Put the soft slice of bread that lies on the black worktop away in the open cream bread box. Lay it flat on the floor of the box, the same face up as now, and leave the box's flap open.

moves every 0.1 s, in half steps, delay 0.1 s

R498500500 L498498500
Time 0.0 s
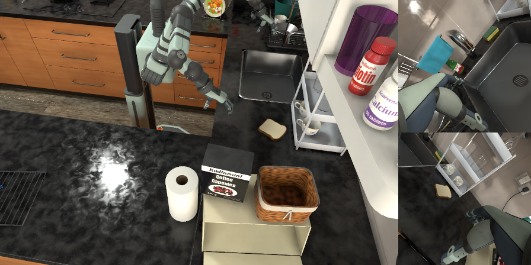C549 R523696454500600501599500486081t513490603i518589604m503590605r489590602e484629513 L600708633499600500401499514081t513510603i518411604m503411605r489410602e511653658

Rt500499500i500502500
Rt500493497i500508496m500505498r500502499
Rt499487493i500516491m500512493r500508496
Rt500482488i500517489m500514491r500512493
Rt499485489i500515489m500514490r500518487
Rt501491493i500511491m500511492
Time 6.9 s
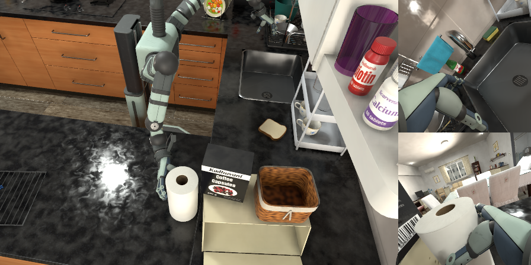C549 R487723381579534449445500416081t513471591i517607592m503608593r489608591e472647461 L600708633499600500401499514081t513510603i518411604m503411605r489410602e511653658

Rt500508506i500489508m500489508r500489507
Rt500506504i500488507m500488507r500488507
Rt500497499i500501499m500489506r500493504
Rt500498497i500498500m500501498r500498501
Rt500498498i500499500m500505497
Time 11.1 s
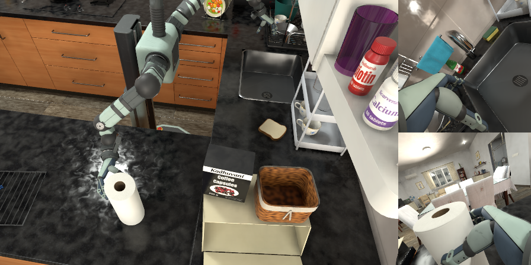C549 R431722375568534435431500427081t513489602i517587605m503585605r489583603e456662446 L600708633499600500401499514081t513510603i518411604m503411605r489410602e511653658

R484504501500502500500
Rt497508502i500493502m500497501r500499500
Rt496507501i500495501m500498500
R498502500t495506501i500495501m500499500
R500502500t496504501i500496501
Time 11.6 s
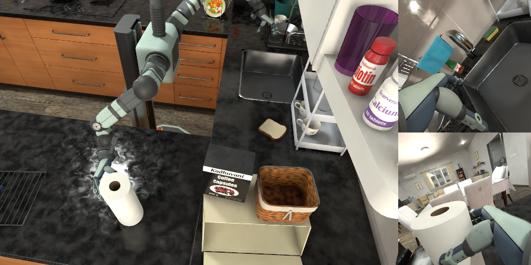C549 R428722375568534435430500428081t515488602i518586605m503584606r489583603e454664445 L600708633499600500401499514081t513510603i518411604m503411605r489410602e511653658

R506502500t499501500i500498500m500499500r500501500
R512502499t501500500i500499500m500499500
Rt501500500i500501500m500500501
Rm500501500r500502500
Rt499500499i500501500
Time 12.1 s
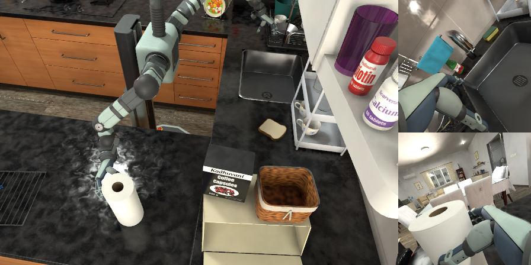C549 R430723375567534434430500428081t516485601i519587605m503585606r489584603e455663446 L600708633499600500401499514081t513510603i518411604m503411605r489410602e511653658

Rt499498498i500502499m500503499r500504500
Rt497494496i499508495m500510496r500509497
Rt499490493i499514492m500514493r500510495
Rt496488491i499514491m500512493r500512493
Rt497490491i500508494m500509494r500509495
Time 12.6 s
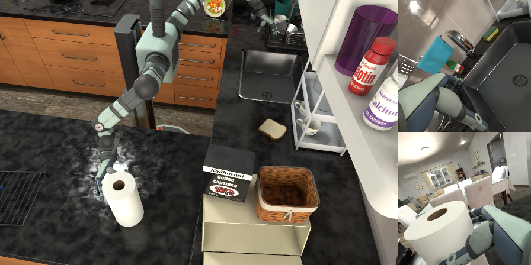C549 R430723375567534434430500428081t514476596i518595602m503597601r489594599e455663446 L600708633499600500401499514081t513510603i518411604m503411605r489410602e511653658

Rt499498498i500505496r500508495
R498496502t501502502i500502498
R488488507t501505505i500502499
R481478511t500503503
R481460511t500503502
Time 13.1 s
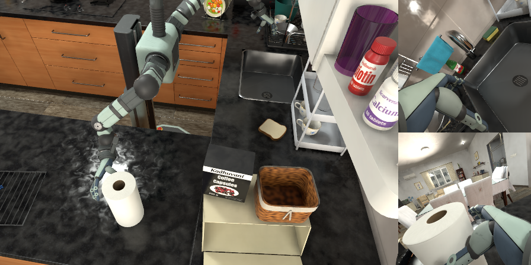C549 R428721376567534434430500428081t513474594i518602596m503603597r489603594e455663446 L600708633499600500401499514081t513510603i518411604m503411605r489410602e511653658

R487438509
R494422504
R498416502
R500420500
R500432500
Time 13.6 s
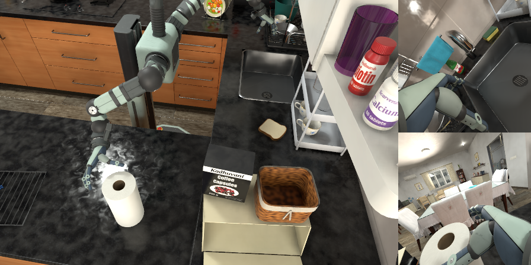C549 R427703376567534435430500428081t513476595i518603596m503603597r489603593e458656450 L600708633499600500401499514081t513510603i518411604m503411605r489410602e511653658

R498452500e517488511
R498468500
R498484502
R498494502
hold
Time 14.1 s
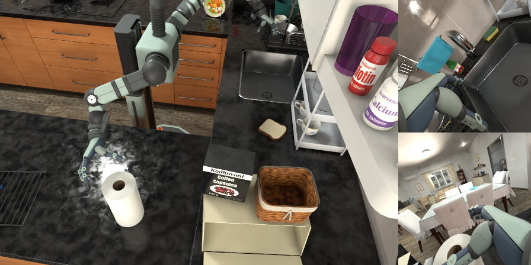C549 R427694376567535435430500428081t513476595i518603596m503603597r489603593e462653453 L600708633499600500401499514081t513510603i518411604m503411605r489410602e511653658

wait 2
Rt513509505i501503498m500502500
Rt540532504i502507495m500506499r500503499
Rt553558493i503512491m500517495r498510495
Rt542578475i504515487m500522490r497513493
Rt507581464i503510491m501516492r497513492
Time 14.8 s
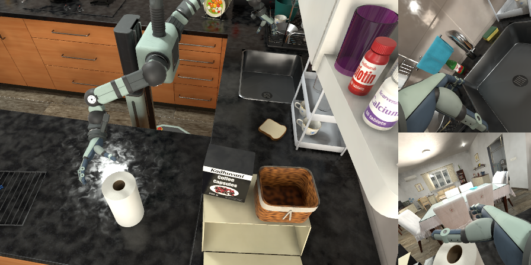C549 R427694376567534435430500428081t559513597i520612590m503615594r488610591e462653453 L600708633499600500401499514081t513510603i518411604m503411605r489410602e511653658

Rt485560470i502506494
Rt479532484m500503497r499505496
Rt487511497i500494505m500499501r499501498
Rt495502501i498475513m500484510r500492506
Rt500498503i497457510m500461513r502472513
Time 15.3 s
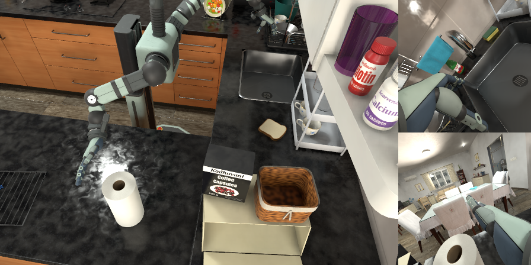C549 R427694376567534435430500428025t553584563i522617585m504627588r485620584e462653453 L600708633499600500401499514081t513510603i518411604m503411605r489410602e511653658

Rt501497503i498459502m500453505r503456508
Rt501497503i499471494m500462497r503456499
Rt502497502m500479494r501473495
hold
Rr500496498
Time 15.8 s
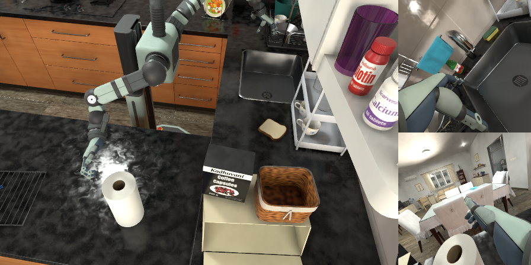C549 R427694376567534435430500428000t553581567i520568589m504573594r489569591e462653453 L600708633499600500401499514081t513510603i518411604m503411605r489410602e511653658

R500498502
R512500497500498498500
R528502492500494496500
R545504485500490496500
R563504478500488496500
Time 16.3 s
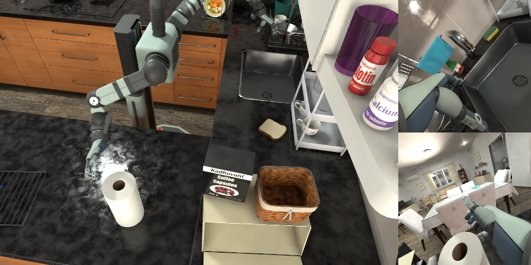C549 R431694375570533437433501426000t554580567i520567588m504571594r489566589e463653453 L600708633499600500401499514081t513510603i518411604m503411605r489410602e511653658

R578506473500486494500
R592506468499482490500
R598506466499482490500
R598508466499482492500e526510502
R598508468499482492500e522512499
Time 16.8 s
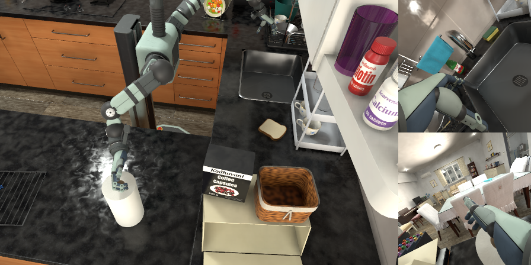C549 R453696367580528447443505418000t554580567i520567588m504571594r489566589e468652455 L600708633499600500401499514081t513510603i518411604m503411605r489410602e511653658

R598510466499482490500e516514495
R594514466499482490500
R590524464499484492500
R584532465500486494500
R580538465500486494500
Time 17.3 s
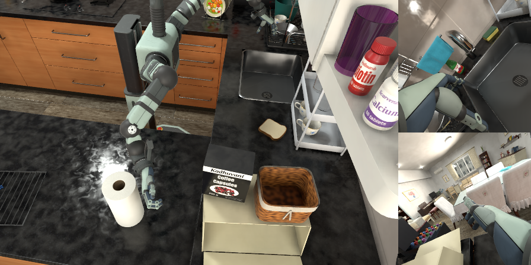C549 R482701357590520462460509409000t554580567i520567588m504571594r489566589e471657453 L600708633499600500401499514081t513510603i518411604m503411605r489410602e511653658

R572546465500488494500
R568550468500490494500
R566554468500490496500
R564554468500490496500
R556548472500492496500
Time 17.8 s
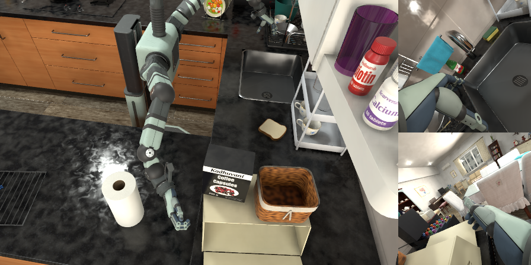C549 R502715347595516473471510405000t554580567i520567588m504571594r489566589e469671445 L600708633499600500401499514081t513510603i518411604m503411605r489410602e511653658

R547542477500494496500
R533530484500496498500
R519518491
R508506497500498500500
hold
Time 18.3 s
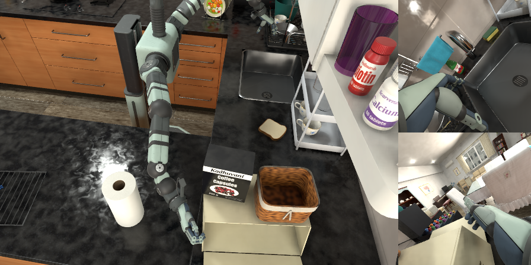C549 R512723341596513477475511404000t554580567i520567588m504571594r489566589e466687441 L600708633499600500401499514081t513510603i518411604m503411605r489410602e511653658

R498498504
hold
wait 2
R498496504
hold
hold
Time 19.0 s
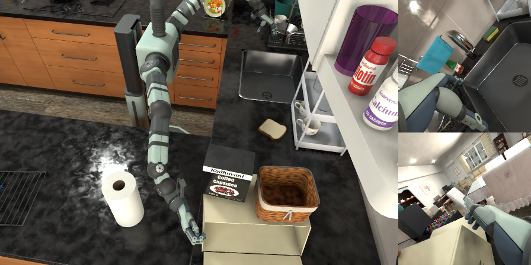C549 R512723342596513477476511404000t554580567i520567588m504571594r489566589e465688440 L600708633499600500401499514081t513510603i518411604m503411605r489410602e511653658

hold
R512500503
R524504504
R527504510
R523502517
R512500523
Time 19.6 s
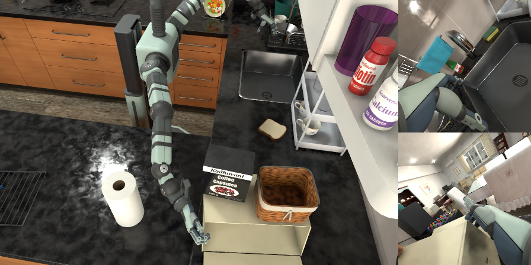C549 R516724342596513477476511404000t554580567i520567588m504571594r489566589e468689441 L600708633499600500401499514081t513510603i518411604m503411605r489410602e511653658

R502496530
R496494534e525462514
R496494538500502500500e527460516
R497498544502504502500
R495496550504504502500r500497500
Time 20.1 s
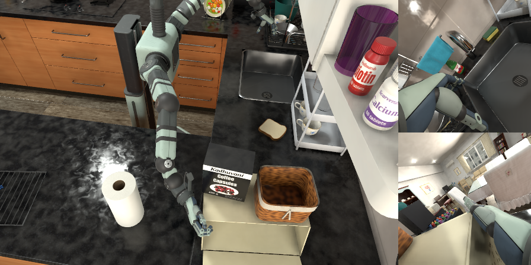C549 R518725349596513477475511404000t554580567i520567588m504571594r489569589e473680444 L600708633499600500401499514081t513510603i518411604m503411605r489410602e511653658

R495496554504504502500r500495500
R498496556504506502500
R500498558506506502500r499494499
R500498560506506502500
R504498566506506502500r499494499
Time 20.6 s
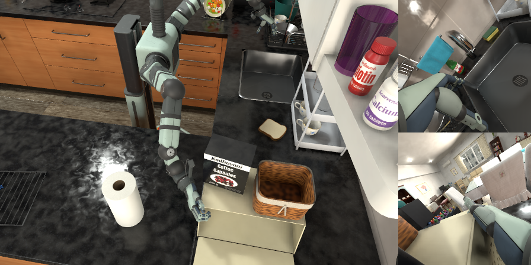C549 R517725362595516473471512405000t554580567i520567588m504571594r490568589e479667450 L600708633499600500401499514081t513510603i518411604m503411605r489410602e511653658

R506498570506508502500
R511498571508508501500
R515500571508508499500e518460537
R516500569506506500500
R516500567506506502500
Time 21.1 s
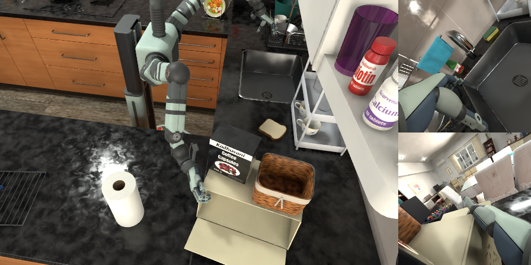C549 R518724378592520468464516408000t554580567i520567588m504571594r489565588e483656460 L600708633499600500401499514081t513510603i518411604m503411605r489410602e511653658

R518500567506508502500r500498500
R520498567506508502500r500498501
R524498567506506502500
R528500564508506499500r499499501
R530500562508508499500
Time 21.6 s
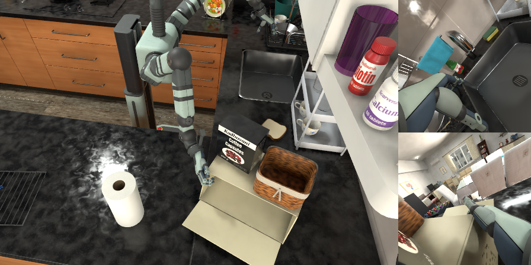C549 R523724395590524463458518411000t554580567i520567588m504571594r489565589e484646468 L600708633499600500401499514081t513510603i518411604m503411605r489410602e511653658

R532500562506508502500
R534498560506508502500e528496532
R536498558506508500500
R538498558506508500500r500499499
R540500558506508500500
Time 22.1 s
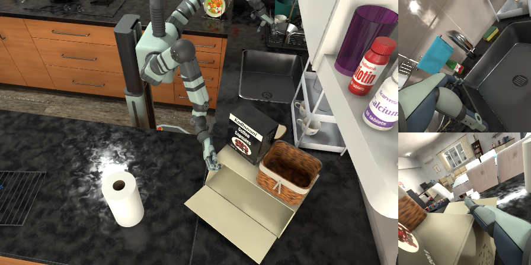C549 R531724410587528458452522415000t554580567i520567588m504571594r488565589e488643476 L600708633499600500401499514081t513510603i518411604m503411605r489410602e511653658

R542500555506508500500r501499499
R543500553506506500500
R545498549504506498500
R543500545504508498500
R534500536504506500500r500498501
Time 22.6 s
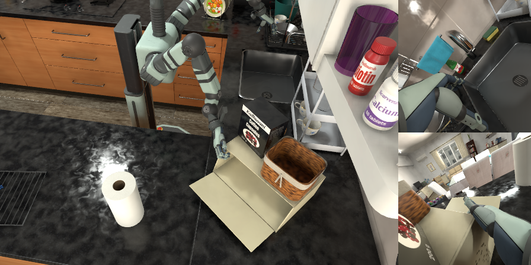C549 R541724424584531455447525419000t554580567i520567588m504571594r489566588e497644487 L600708633499600500401499514081t513510603i518411604m503411605r489410602e511653658

R524500527504504500500
R513500513
R508500507
hold
hold
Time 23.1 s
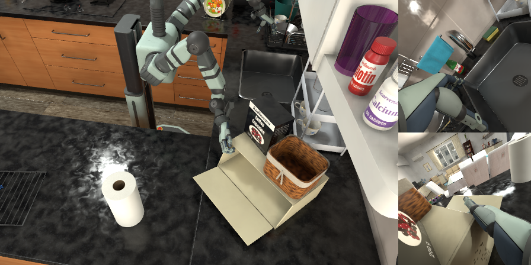C549 R546724429582532453444526421000t554580567i520567588m504571594r489566589e500645492 L600708633499600500401499514081t513510603i518411604m503411605r489410602e511653658

R492498493
R479498485
R467496480
R459494483r500501500
R456490503
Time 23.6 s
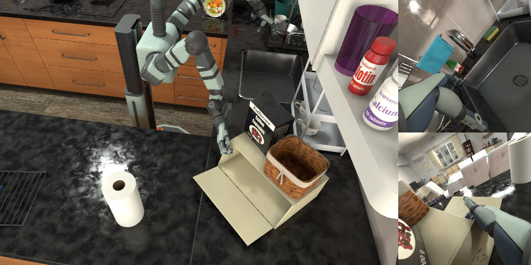C549 R542724427582532453444526421000t554580567i520567588m504571594r489564589e498643490 L600708633499600500401499514081t513510603i518411604m503411605r489410602e511653658

R456488527
R461486545r500501500
R465486550
R473488542
R480492527
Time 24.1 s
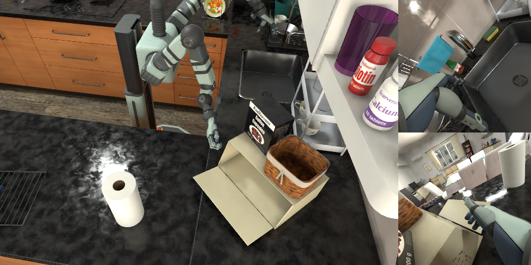C549 R532721434582532453444527421000t554580567i520567588m504571594r489565589e494639495 L600708633499600500401499514081t513510603i518411604m503411605r489410602e511653658

R489496511
hold
R498500498
hold
hold
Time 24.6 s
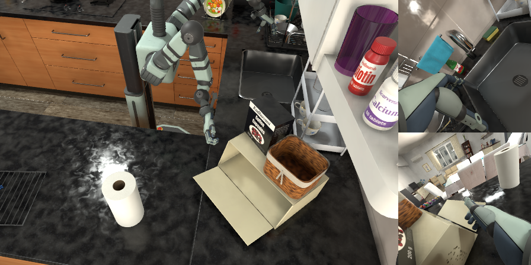C549 R529720438582532453444527421000t554580567i520567588m504571594r489566589e494638498 L600708633499600500401499514081t513510603i518411604m503411605r489410602e511653658

hold
R498500498
R498502498
hold
R498500498
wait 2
Rt501498501i500501502
Rt509483511i499505509m500502502r500501501
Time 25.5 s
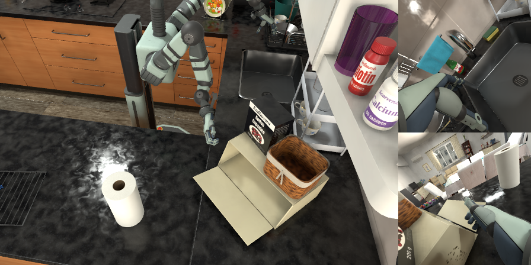C549 R529720438582532453444527421000t554580567i520567588m504571594r489566589e494638498 L600708633499600500401499514081t513510603i518411604m503411605r489410602e511653658

Rt505457527i499513515m500506506r500507507
Rt484433535i498517513m500512509r500516511
Rt454426526i499513507m500516509r500518511
Rt457446512r501515506
Rt470469500i500503500
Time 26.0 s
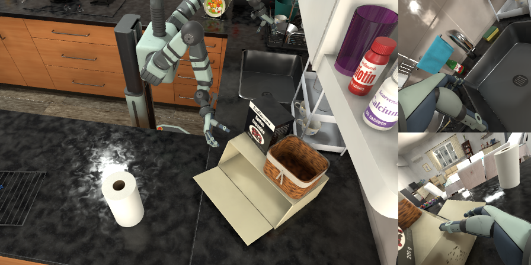C549 R529720438582532453444527421065t536509606i518587605m504586604r489583601e494638498 L600708633499600500401499514081t513510603i518411604m503411605r489410602e511653658

Rr500504500
Rt494495498r500503500
Rt495499499r500502500
hold
Rt498500500
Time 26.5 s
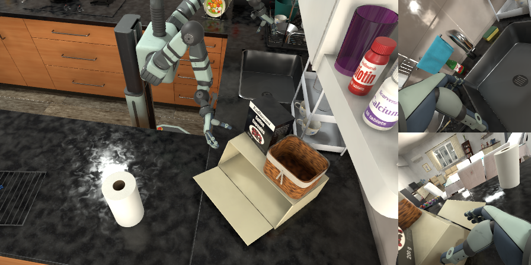C549 R529720438582532453444527421081t514490603i518589604m504589605r490590602e494638498 L600708633499600500401499514081t513510603i518411604m503411605r489410602e511653658

hold
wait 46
R503500510496494504500t500507502i500496501m500498500r500498500
R508500524495486510500t500510502i500493501m500495500r500495500
R514500537491480517500t500513501i500490501m500491500r500492500
R519500545489476521500t500511500i500490500m500490500r500490500
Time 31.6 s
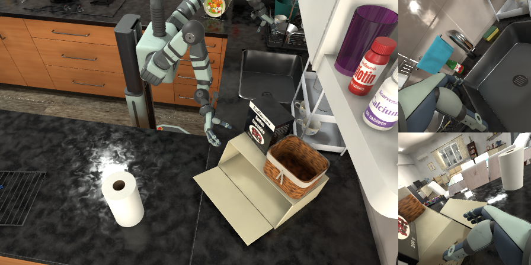C549 R530720440583534456447523418079t512494604i518585605m504588605r490588602e495638500 L600708633499600500401499514081t513510603i518411604m503411605r489410602e511653658

R521500549487474523500t500503500i500496500m500489500r500489500
R521500549487474523500t500503500i500496500m500495500r500495500
R521502549487472523500t500502500i500497500m500495500r500495500
R521502549487472521500t500505500i500499500m500501500
R521500549487472521500t500501500m500499500r500499500
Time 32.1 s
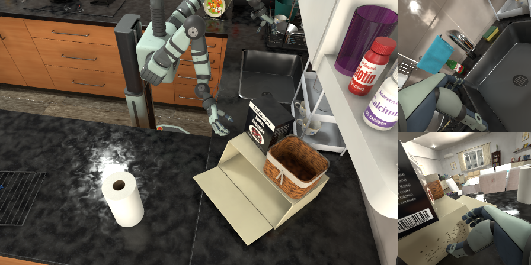C549 R537721455583549474469502405057t513505605i518574606m504575605r490575602e496637509 L600708633499600500401499514081t513510603i518411604m503411605r489410602e511653658

R523500547487474523500t500501500i500499500r500499500
R525502541487474523500t500502500m500498500
R526504536487472523500t500499500
R528504530487472523500t500499500
R532506524489474523500
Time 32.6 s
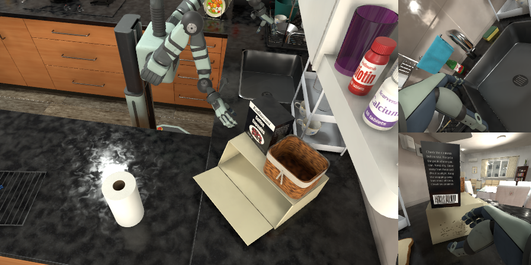C549 R544722468576563487495486401055t513506605i518574605m504574605r490574602e494636513 L600708633499600500401499514081t513510603i518411604m503411605r489410602e511653658

R535506518489474523500
R535506514487472523500
R537508512487472523500
R537508512487472523500
R539508512487472523500
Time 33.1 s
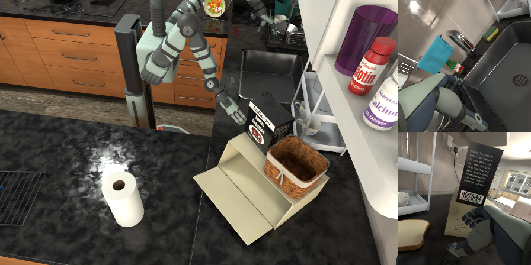C549 R555725473563577497524477406055t512506605i518573605m504574605r490574602e491634505 L600708633499600500401499514081t513510603i518411604m503411605r489410602e511653658

R539508512487472523500
R539508512487472523500
R537508512487472523500
R537508512487472523500
R539508512487474523500
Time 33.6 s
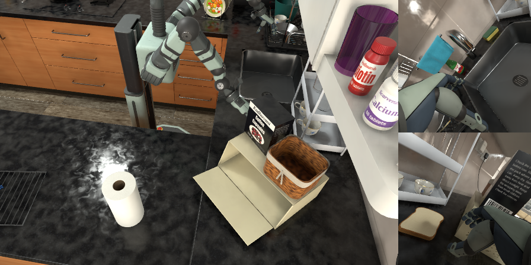C549 R564727476548588501549474417055t512506605i518573605m504574605r490574602e490635499 L600708633499600500401499514081t513510603i518411604m503411605r489410602e511653658

R539506514487474523500
R541508515487472523500
R545516517489472523500
R548526523489474521500
R548536529491480515500
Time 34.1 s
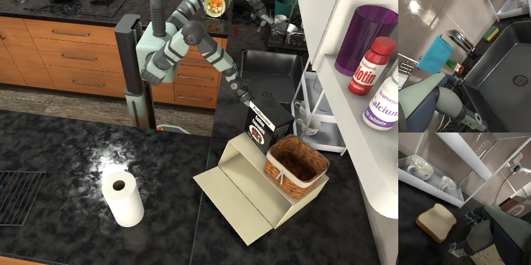C549 R577731480525597500576480438055t512506605i518573605m504574605r490574602e495638499 L600708633499600500401499514081t513510603i518411604m503411605r489410602e511653658

R544544531495488510500
R532538526498494504500
R517526517
R506510506
R500502500
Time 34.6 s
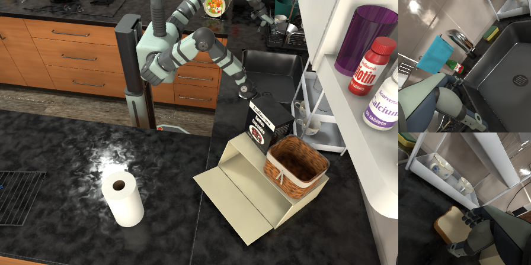C549 R586741486519598498582483445055t512506605i518573605m504574605r490574602e505647503 L600708633499600500401499514081t513510603i518411604m503411605r489410602e511653658

hold
hold
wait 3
R496498496
hold
hold
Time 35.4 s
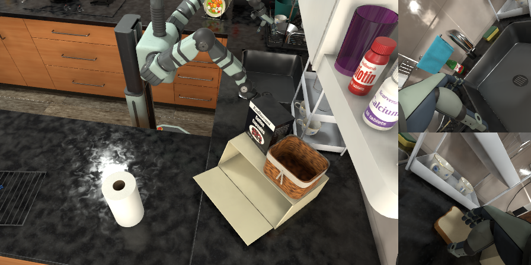C549 R586741486519598498582483445055t512506605i518573605m504574605r490574602e506647503 L600708633499600500401499514081t513510603i518411604m503411605r489410602e511653658

hold
R498510498
R498522498
R498530498
R498530498
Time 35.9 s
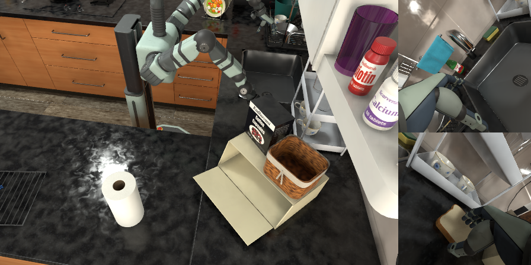C549 R586744486519598498582483445055t512506605i518573605m504574605r490574602e507649503 L600708633499600500401499514081t513510603i518411604m503411605r489410602e511653658

R498528498
R498522498
R498514498498500500500
hold
R496508498500500500500
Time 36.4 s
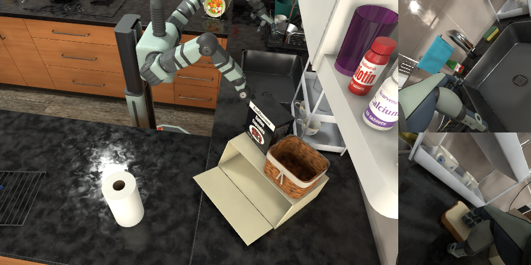C549 R586749486520598497581482445056t512505605i518573605m504574605r490574602e510653503 L600708633499600500401499514081t513510603i518411604m503411605r489410602e511653658

hold
hold
R498500498505500508500
R496496498509500515500
R486494499509494511500
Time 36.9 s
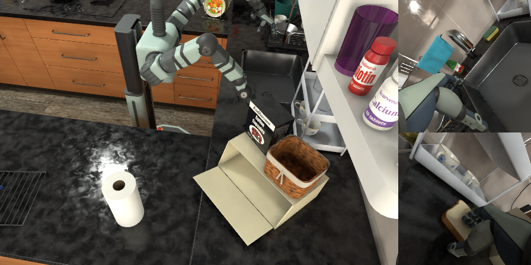C549 R586749486515599500582487444055t513506605i518573605m504574605r490574602e510653502 L600708633499600500401499514081t513510603i518411604m503411605r489410602e511653658

R468494500504490504500
R448496499500484500500
R440498502500478500500i500499500m499499500
R436500502500476500500
R436500500500478500500
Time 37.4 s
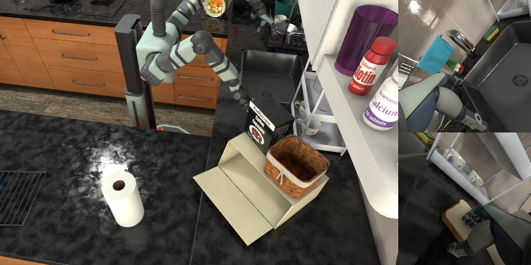C549 R575748487512599504590491456055t512506605i518573605m503574605r490574602e504647497 L600708633499600500401499514081t513510603i518411604m503411605r489410602e511653658

R436500502500478500500
R436500502502476502500m501500500
R436500500502476502500
R436500496500478500500
R435500492500478500500
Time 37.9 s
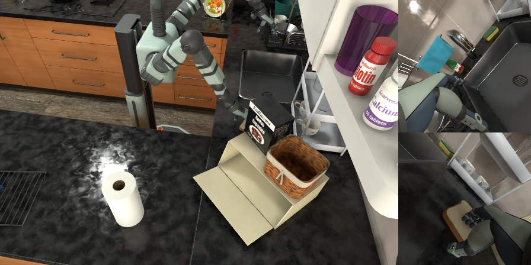C549 R558748487511599506597491477055t512506605i518573605m504573605r490574602e494641488 L600708633499600500401499514081t513510603i518411604m503411605r489410602e511653658

R437500488500478502500
R437500484502478502500
R439500482502478500500
R439500480500478500500m499500500
R440500476500478502500
